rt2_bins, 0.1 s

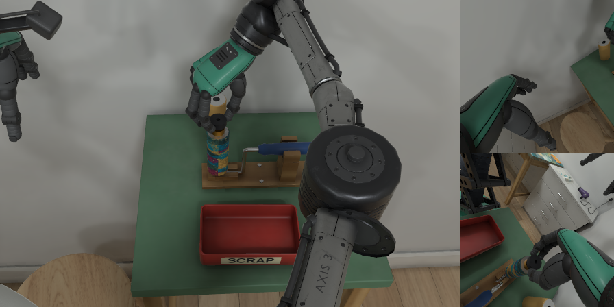R 596 -262 160, 1 0 -100, -38 92 0, 22, tips 14 28 124, 24 65 125, 6 65 125, -10 43 56, -22 42 51. L 522 7 295, 0 0 -100, -100 0 0, 96, tips 15 12 123, 21 -106 124, 4 -106 125, -13 -107 122, -28 -104 102. Base. Camera 47 -195 708, 65 -11 -75, -13 -99 3

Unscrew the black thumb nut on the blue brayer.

0 128 127 127 127 128 91 198 128 125 128 128 130 128 128 130 128 128 128 128 128 128 128 128 128 128 128 128 128 0 128 128 128 128 128 128 128 128 128 128 128 128 128 128 128 128 128 128
